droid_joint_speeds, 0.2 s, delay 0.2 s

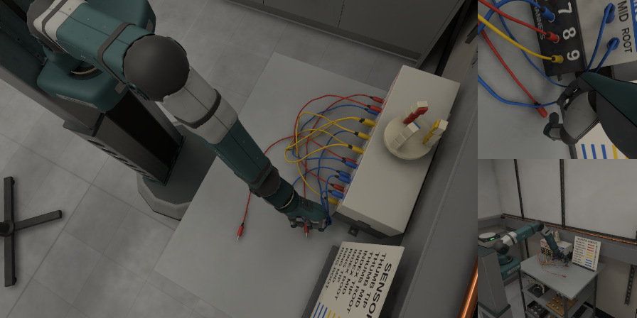R joints 17 68 88 -21 -41, 674 -195 33, 11 -44 -89, 97 25 0, 10, tips 18 29 106, 18 65 107, 7 44 75. Torso joints 809. Base. Camera 642 -305 945, -22 25 -94, 94 33 -13

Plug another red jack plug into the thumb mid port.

[0.01, 0.10, -0.12, 0.14, 0.25, 0.90, 0.000, 0.000, 0.000, 0.002, -0.004, 0.006, 0.000, 0.000, 0.000, 0.000, 0.000, 0.000, 0.00]
